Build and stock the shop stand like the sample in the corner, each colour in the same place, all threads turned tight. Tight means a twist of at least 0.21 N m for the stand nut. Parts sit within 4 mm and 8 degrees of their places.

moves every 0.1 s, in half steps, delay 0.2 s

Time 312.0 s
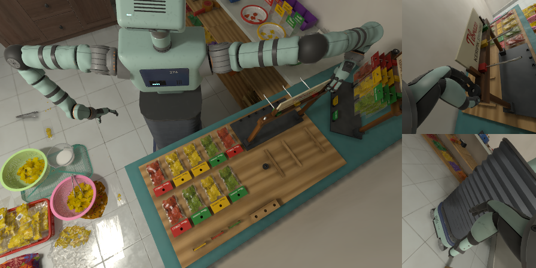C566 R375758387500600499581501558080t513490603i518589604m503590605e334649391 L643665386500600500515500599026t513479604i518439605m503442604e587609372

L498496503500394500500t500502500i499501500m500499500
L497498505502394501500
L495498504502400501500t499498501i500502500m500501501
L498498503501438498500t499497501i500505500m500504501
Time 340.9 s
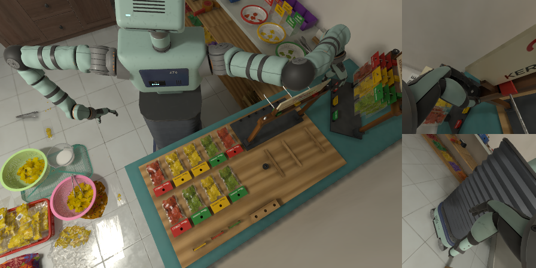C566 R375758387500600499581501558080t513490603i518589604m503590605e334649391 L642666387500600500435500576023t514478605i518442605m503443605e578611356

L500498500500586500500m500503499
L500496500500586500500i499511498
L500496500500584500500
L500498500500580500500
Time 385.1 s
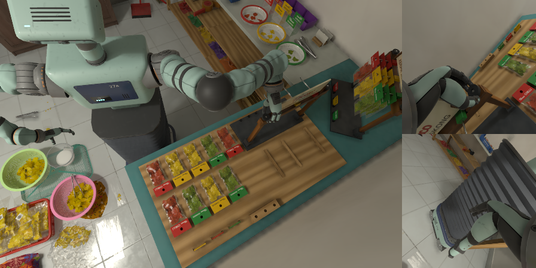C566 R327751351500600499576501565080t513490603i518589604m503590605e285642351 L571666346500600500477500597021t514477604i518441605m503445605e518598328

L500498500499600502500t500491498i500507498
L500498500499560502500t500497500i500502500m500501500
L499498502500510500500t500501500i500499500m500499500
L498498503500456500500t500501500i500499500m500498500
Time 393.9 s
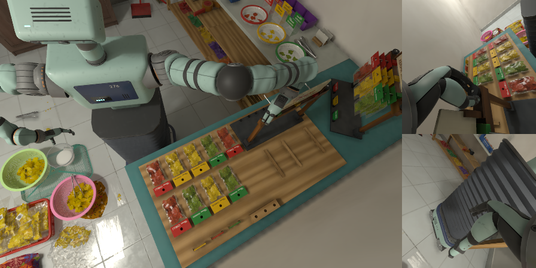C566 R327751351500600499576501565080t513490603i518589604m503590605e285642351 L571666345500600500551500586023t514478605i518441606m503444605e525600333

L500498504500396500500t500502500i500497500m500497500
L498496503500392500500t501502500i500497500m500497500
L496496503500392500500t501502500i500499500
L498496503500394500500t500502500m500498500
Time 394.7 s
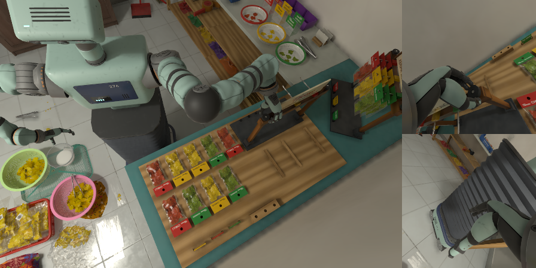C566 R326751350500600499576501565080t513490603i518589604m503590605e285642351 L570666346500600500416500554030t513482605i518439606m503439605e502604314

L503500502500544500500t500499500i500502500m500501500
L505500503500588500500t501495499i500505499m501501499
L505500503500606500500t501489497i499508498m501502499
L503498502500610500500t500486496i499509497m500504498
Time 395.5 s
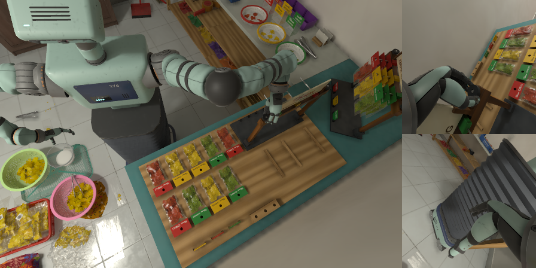C566 R327751351500600499576501565080t513490603i518589604m503590605e285642351 L571666345500600500517500598022t513478604i518442605m503444604e521599330

L501496503500562500500t500496499i499502500m500501500
L501498503500512500500t500500499i499499500m500499500
L498498503500456500500t500501500i500499500m500498500
L498498503500412500500t500502500i500498500m500497500
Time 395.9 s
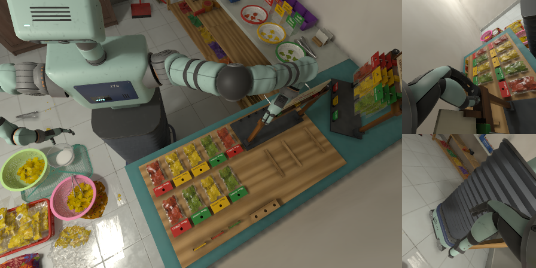C566 R327751351500600499576501565080t513490603i518589604m503590605e285642351 L571666345500600500547500588024t514479604i517441606m503444605e525601333

L498498503500396500500t500502500i500497500m500497500
L498496503500392500500t500502500i500498500
L498496503500392500500t501501500
L498498503500394500500t500501500m500499500
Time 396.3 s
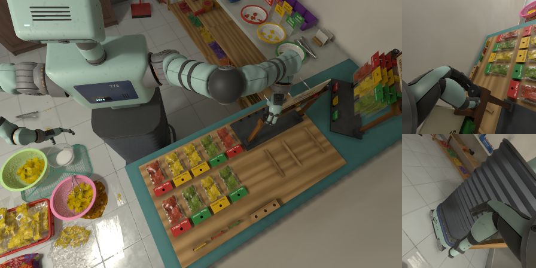C566 R327751351500600499576501565080t513490603i518589604m503590605e285642351 L571666346500600500480500598029t513481604i517438606m503441605e517599327

L498498503500394500500t500501500m500498500
L498498503500402500500t499497500i500505499m500502500e422534443
L500498504501438498500t499496500i500507499m500504500
L501498503501486498500
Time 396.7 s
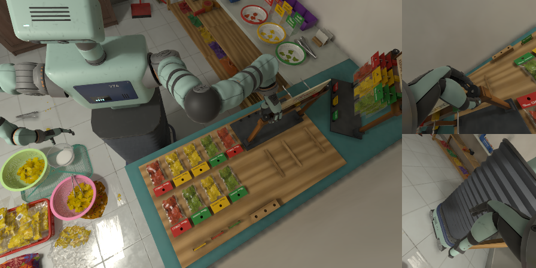C566 R326751351500600499576501565080t513490603i518589604m503590605e285642351 L570666346500600499416500554029t513481604i517439606m503440605e502604314

L503498502502544501500t500501500i500501500m500502500
L505498503501588503500t501495499i500503499m500499500
L505498503499606502500t501490497i500506498m500501499
L503498502498608499500t500485497i500509498m500502499
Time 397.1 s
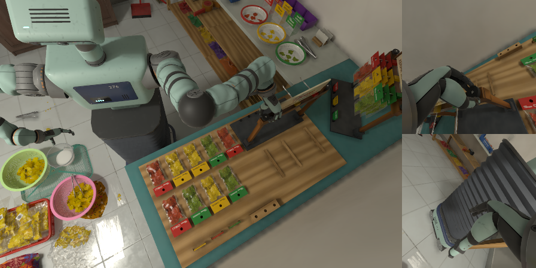C566 R326751351500600499576501565080t513490603i518589604m503590605e285641351 L571666346499600501439499579025t514480604i517442605m503443605e507602318

L503498499498610499500t500487497
L501498498500610500500i500510498m500503500
L500498500499610502500
L500498500497600501500t500491498i499508498m500502499
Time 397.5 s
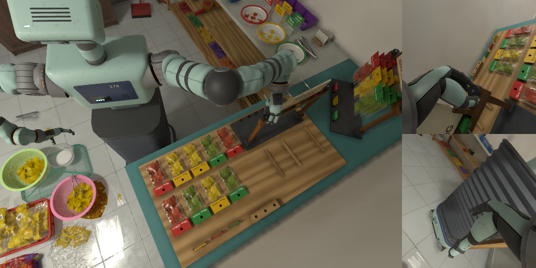C566 R326751351500600499576501565080t513490603i518589604m503590605e285642351 L571666345500600501518499598022t513478604i518442605m503444605e520599330

L500498500498560499500t500497499i500502499m500500499
L499498502500512500500t500501500i500499500m500499500
L498498503500456500500t500501500i500499500m500498500
L500498504500412500500t500502500i500498500m500497500
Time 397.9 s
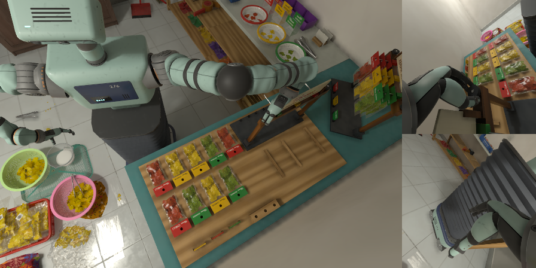C566 R327751351500600499576501565080t513490603i518589604m503590605e285642351 L571666345500600500547500588024t513479604i518440605m503443604e525600333

L500496504500396500500t500502500i500497500m500497500
L498496503500392500500i500498500
L498498503500392500500
L498498503502394501500t500501500
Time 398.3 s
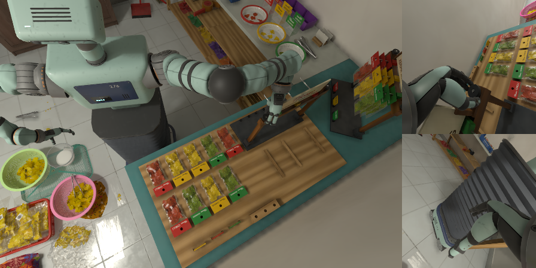C566 R327751351500600499576501565080t513490603i518589604m503590605e285642351 L571666346500600500480500598029t513481604i518438605m503441604e517599327

L498496503502394501500t500502500m500499500
L498498503501402498500t500498500i500503500m500501501
L498498503501440498500t500496500i500505500m500503501
L501498503500486500500i500505500m500504501
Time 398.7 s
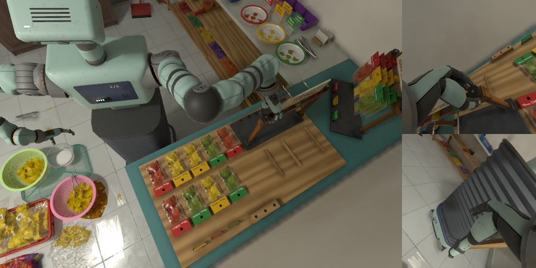C566 R326751350500600499576501565080t513490603i518589604m503590605e285642351 L570666346500600500413500549029t513481604i518439605m503440605e502605314

L503498502500536500500t500496500i500505500m500504500
L505500503500576500500t500498499i500503499m500500499e556458547
L505500503500594500500t500492498i499505498m501501499
L503498502499596502500t500487497i499508498m501502499
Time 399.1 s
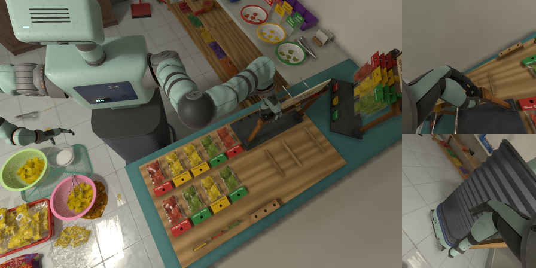C566 R326751351500600499576501565080t513490603i518589604m503590605e285642351 L571666346500600500428500569024t514480605i518442606m503443605e506602318

L503498499499596502500m500503499
L503498499498592499500t499487497i500509498m500504499
L502498501498568499500i500510498
L501498503500540500500
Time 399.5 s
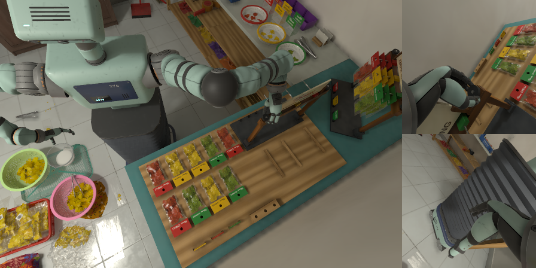C566 R326751351500600499576501565080t513490603i518589604m503590605e285642351 L571666345500600500491500600023t514478604i518442605m503443605e519598329

L501498503500524500500
L501498503500516500500
L501498503
hold
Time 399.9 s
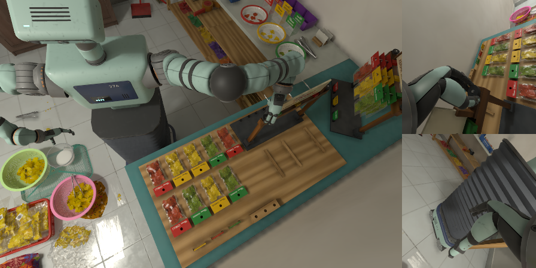C566 R326751351500600499576501565080t513490603i518589604m503590605e285642351 L571666345500600500514500599022t513478604i518442606m503444605e522599331

hold
Lt500494499i500505499m500502500
L501498503500492500500t501500500i500501500m500501500
L500500504500454500500t500501500i500499500m500499500
L500500504500414500500t500501500i500498500m500498500
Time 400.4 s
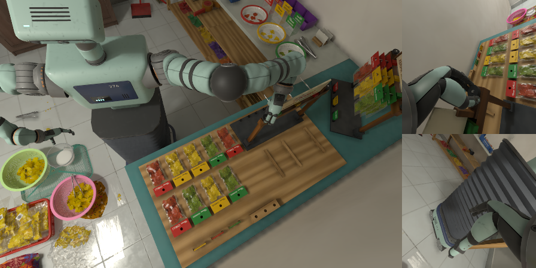C566 R326751351500600499576501565080t513490603i518589604m503590605e285642351 L571666345500600500512500599023t513478604i518441606m503444605e521598331

L498498503500396500500t500502500i500497500m500497500
L496496503500392500500t500503500i500497500m500496500
L496496503500392500500t500503500i500497500
L498498503500402500500t500497500i499505499m500503500
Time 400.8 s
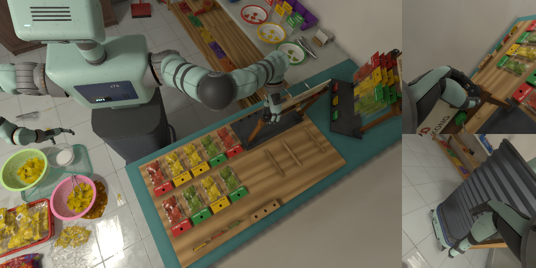C566 R327751351500600499576501565080t513490603i518589604m503590605e285642351 L571666346500600500442500582028t513481604i518438606m503441605e510600321

L500498504500440500500t500495500i499507499
L501498503500486500500m500505500
L503498504500542500500t500498500i500501500m500499500
L505498503500588500500t500493498i500503499m500501499
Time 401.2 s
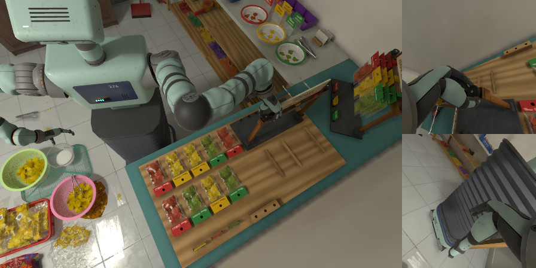C566 R326751350500600499576501565080t513490603i518589604m503590605e285642351 L570666346500600500412500547025t513480605i518442605m503443605e500605313

L505500503500606500500t501488497i500507498m500502499
L503500502500610500500t501488497i500508498m500503499
L503498499498610499500t500489497i500509498
L501498498497610501500t500488497i500510498m500503499
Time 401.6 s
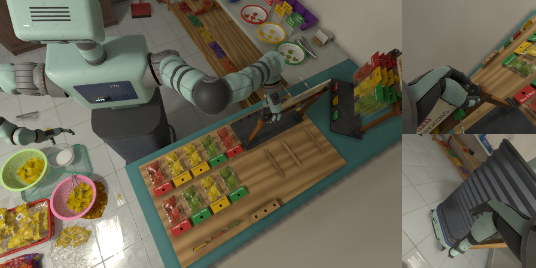C566 R326751351500600499576501565080t513490603i518589604m503590605e285642351 L571666346500600501466499594022t514477604i518441605m503444605e515599325

L501498498499608502500
L500498500500600500500t500491498i499507499
L500498500498560499500t500497499i500502499m500501500
L499498502500512500500t500501500i500499500m500499500
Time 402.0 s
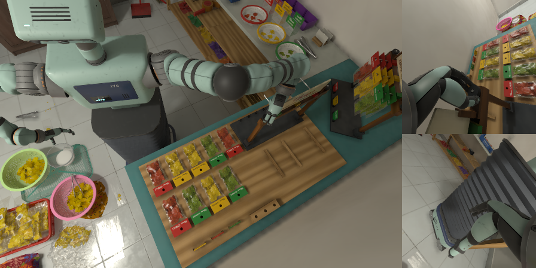C566 R327751351500600499576501565080t513490603i518589604m503590605e285642351 L571666345500600500546500589021t513477604i518442605m503445604e525600333

L500498504500456500500t500501500i500499500m500498500
L500498504500412500500t500502500i500498500m500497500
L498498503500394500500t500502500i500498500m500497500
L498496503500392500500t501502500i500498500
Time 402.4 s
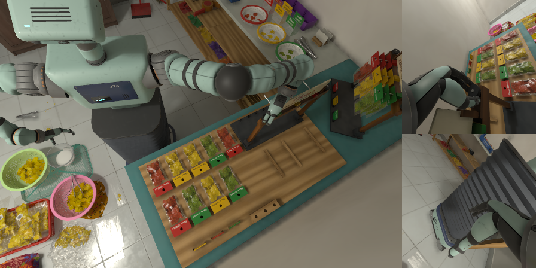C566 R327751351500600499576501565080t513490603i518589604m503590605e285642351 L571666346499600500521500598025t513479604i518440605m503443604e523599331

L498496503500394500500
L498498503500394500500t500502500i499500500m500498500
L498498503502394501500i500501500
L498498503502402501500t499497500i500503500m500502501
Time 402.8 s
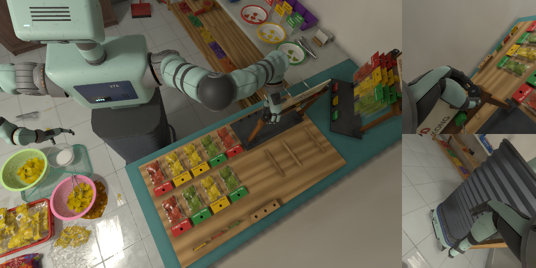C566 R326751351500600499576501565080t513490603i518589604m503590605e285642351 L571666346499600499434500575030t514482604i518438605m503440604e510601321

L498498503501438498500t499495500i500505500m500504501
L501498503501486498500i500505500
L503498502500538500500t500501500i500501500m501500500
L505498503500580500500t501496499i500503499m500500499
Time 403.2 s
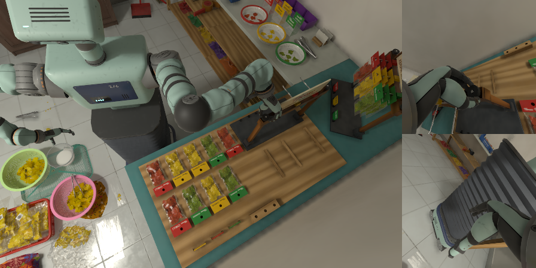C566 R326751350500600499576501565080t513490603i518589604m503590605e285642351 L570666346500600500414500551024t513479604i518441606m503443605e500606313

L505500503500596500500t501490498i500507498m500502499
L503500502499598502500t500486497i500509498m500504499
L503498499499600502500
L501498498498600499500t500487496i499510497m500504499
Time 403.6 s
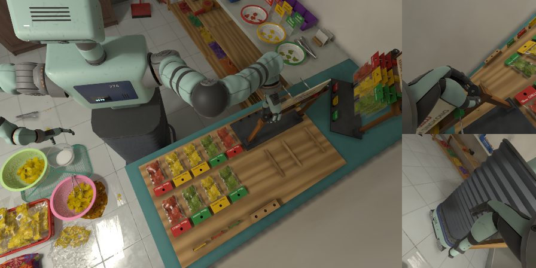C566 R326751351500600499576501565080t513490603i518589604m503590605e285642351 L571666346500600500459500591023t514478604i518442605m503444605e514600323

L500498500498598499500
L500498500500592500500
L502498501500568500500i500510498
L501496503500540500500
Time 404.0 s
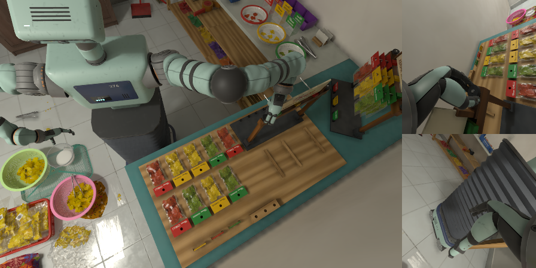C566 R327751351500600499576501565080t513490603i518589604m503590605e285642351 L571666345500600500532500595022t513478604i518442605m503445605e523600332

L499496502500522500500
L499498502500514500500
hold
hold
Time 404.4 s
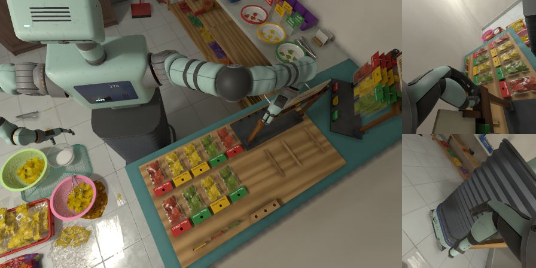C566 R327751351500600499576501565080t513490603i518589604m503590605e285642351 L571666345500600500553500585022t513478604i518442606m503445605e526601333

Lt500491498i499508498m501502499
L498498503500492500500t500497500i500503500m500501500
L498498503500454500500t500501500i500499500m500499500
L498498503500414500500t500501500i500498500m500499500e471482486
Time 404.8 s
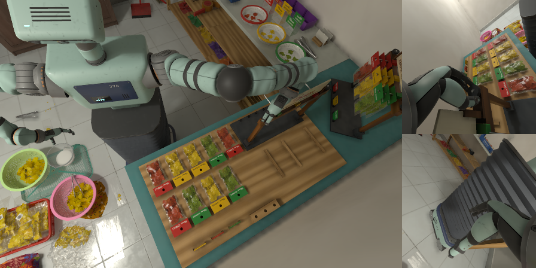C566 R327751351500600499576501565080t513490603i518589604m503590605e285642351 L571666345500600500551500586022t513478604i518442606m503445605e525601333

L498498503500396500500t501502500i500498500m500498500
L498496503500392500500t501502500i500497500m500497500
L498496503500392500500t501503500i500497500m500497500
L498498503500394500500i500498500m500497500
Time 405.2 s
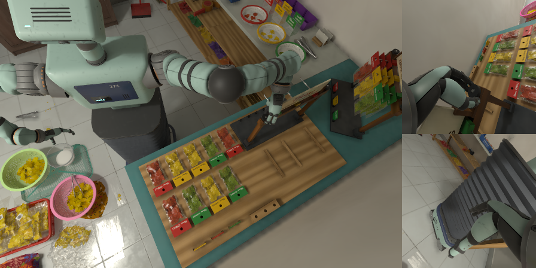C566 R327751351500600499576501565080t513490603i518589604m503590605e285642351 L571666346500600500480500598027t513481604i518439606m503443605e517598327

L498496503500394500500i499500500m500497500
L498498503500402500500t499497500i499504499m500502500
L498498503501440498500t499495500i499506499m500504500
L501498503503486499500i500506500
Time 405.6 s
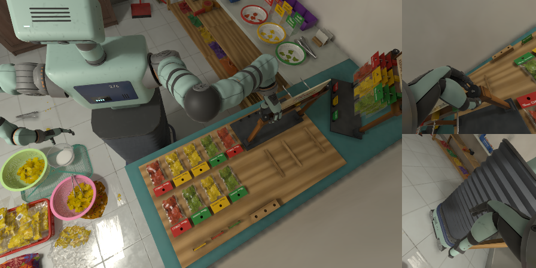C566 R326751350500600499576501565080t513490603i518589604m503590605e285642351 L570666346500600499416500554030t513482604i518438606m503440605e502604314

L505498503502538501500t500496500m500503500
L505500503499580502500i500501500m501500500
L505500503497596501500t501491498i500504499m500501500
L503500502498600499500t501487496i500507497m500502499
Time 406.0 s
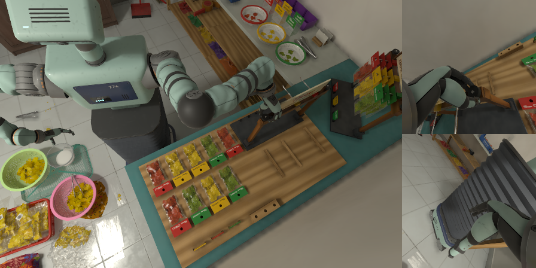C566 R326751351500600499576501565080t513490603i518589604m503590605e285642351 L570666346500600500436500576024t513479605i518441606m504443605e506602318

L503498499500600500500i500508498m500503499
L501498498500600500500t499487497i500511498m500505499
L501498498499600502500t499488497i499511498
L500498500499592502500
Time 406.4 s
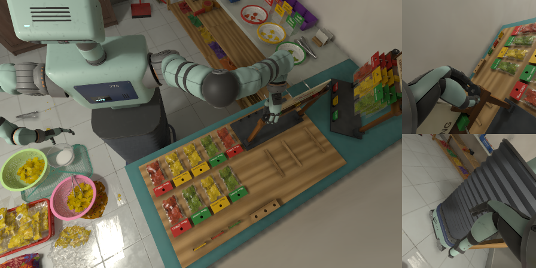C566 R327751351500600499576501565080t513490603i518589604m503590605e285642351 L571666346500600500496500600022t514477604i518441605m503444605e519599329

L501498503498566499500
L501498503498540499500
L499498502500524500500
L499498502500514500500t496487496m501502499
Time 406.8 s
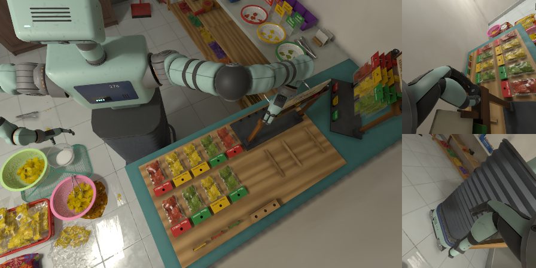C566 R327751351500600499576501565080t513490603i518589604m503590605e285642351 L571666345500600500547500588022t516478604i517442606m503446605e525600333

L499498502500508500500
hold
hold
Lt494487496i501510497
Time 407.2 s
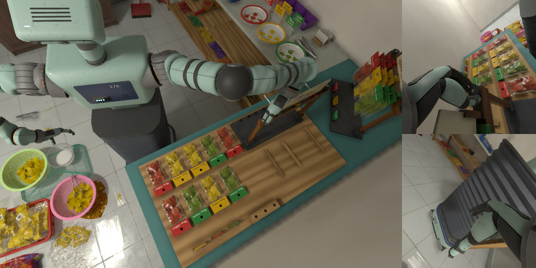C566 R327751351500600499576501565080t513490603i518589604m503590605e285642351 L571666345500600500553500585022t516478604i517442606m503446605e525601333

Lt496490497i501508498m500502499
L501498503t499497500i500503500m500501500
L501498503500492500500t501500500i499499500m500499500
L501498503500458500500t500501500i499499500
